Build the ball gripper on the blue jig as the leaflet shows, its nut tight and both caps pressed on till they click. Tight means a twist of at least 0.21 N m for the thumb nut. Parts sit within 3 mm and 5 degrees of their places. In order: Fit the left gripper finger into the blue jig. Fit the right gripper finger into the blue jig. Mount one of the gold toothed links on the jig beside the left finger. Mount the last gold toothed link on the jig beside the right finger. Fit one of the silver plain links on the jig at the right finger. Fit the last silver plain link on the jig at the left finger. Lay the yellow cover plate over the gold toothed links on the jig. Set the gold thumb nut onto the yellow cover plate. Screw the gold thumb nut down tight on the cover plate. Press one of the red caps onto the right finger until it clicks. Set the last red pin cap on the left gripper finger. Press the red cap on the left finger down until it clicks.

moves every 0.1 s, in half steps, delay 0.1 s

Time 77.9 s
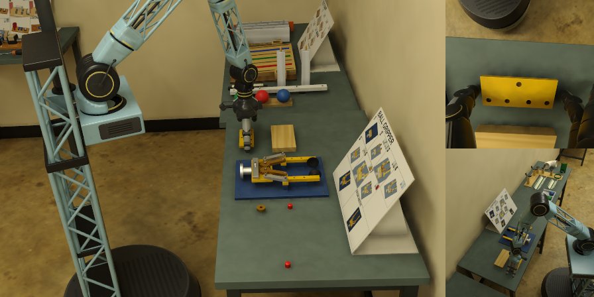C531 R505771719500600499503501600148t500413676i530625657m500584678r470623659e471592700

Rt500502500m500499500r500502498
Rt500505500m500495500
Rt500505500
Rt500504500m500496500r500502498
Rt500503500m500496500
Rm500496500
Rt500502500m500496500
Rt500503500m500496500
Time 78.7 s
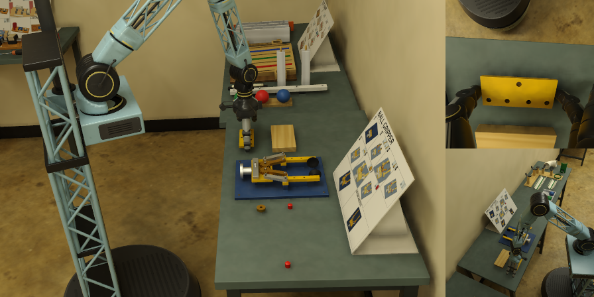C531 R505771719500600499503501600133t500419676i530625657m500576678r470622660e471592700

Rt500498500m500496500
Rm500496500
Rt500502500
Rt500510502i500497503m500488502r500500499
Rt500517502i500493506m500479502r500496503
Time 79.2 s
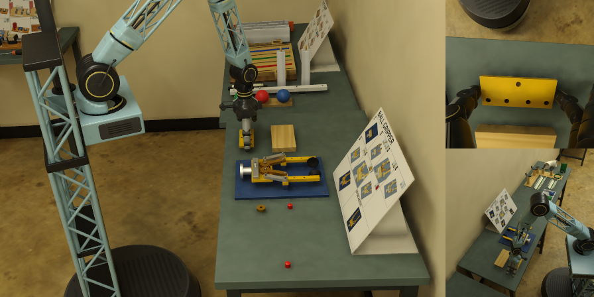C531 R505771719500600499503501600129t500419676i530625657m500572678r470622660e471592700

Rt500517503i500491508m500476502r500493506
R500498500t500518502i500492507m500475501r500493505
R500486500i500492506m500474501r500495503
R501474498i500492506r500496503e483480494
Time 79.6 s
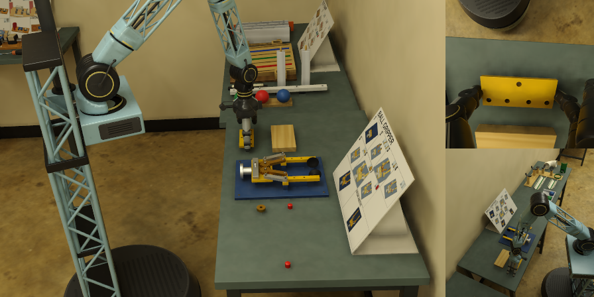C531 R505771719500600500503500600126t500422676i530616664m500571679r470612667e471592700

R500464494t500516502i500494504m500475501r500493504e477472488
R500458487e475470479
R504454463r500496502e476466460
R509452436i500497502m500474501r500495502e478464442
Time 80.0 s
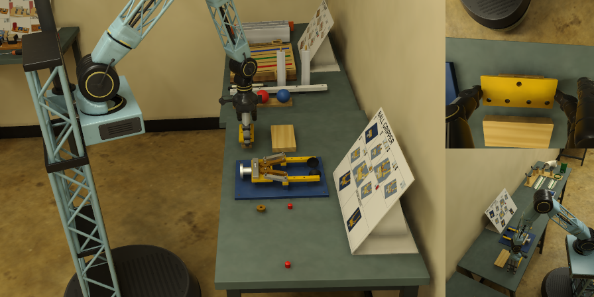C531 R506763718500600500503500600126t500422676i530608670m500571679r470604672e466587697

R513454412i500496503r500494503e481466426
R516460398e485472421
R516470391i500499500r500494503
R516474389i500502498m500475501
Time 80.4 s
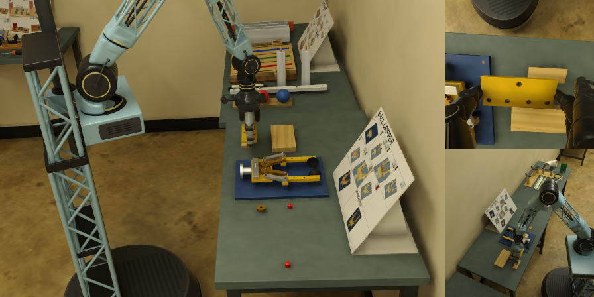C531 R508754698500600500503500600126t500422676i530605672m500571679r470599674e462580682

R518478390
R518482390i500498501m500474501r500498501
R517486388i500494503
R516492389
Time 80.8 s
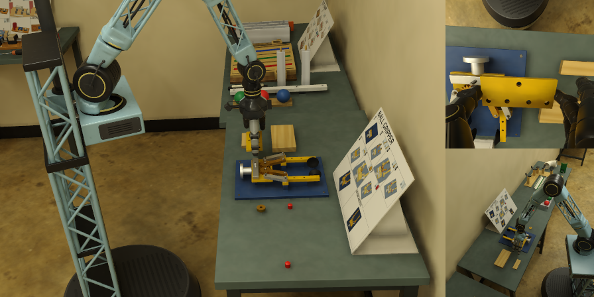C531 R512749674500600500503500600126t500422676i530605672m500571679r470595676e460577665

R516500398
R513508412i500495502
R509518442
R503524473i500495502
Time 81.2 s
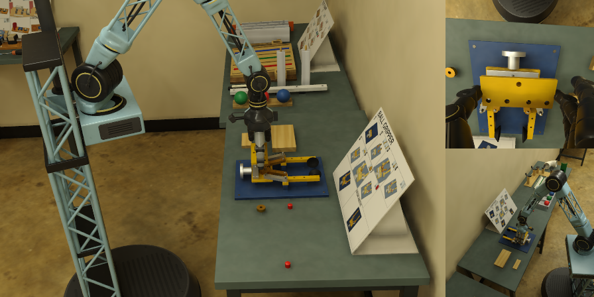C531 R516750654500600500503500600126t500422676i530598675m500571679r470595677e459578651

R502518494
hold
hold
hold
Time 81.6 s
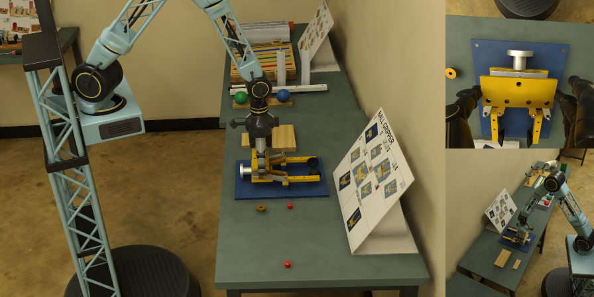C531 R516753652500600500503500600126t500422676i530595676m500571679r470595677e462581649

R500506500499500502500
R500512500501500504500
R500514500
R500512500
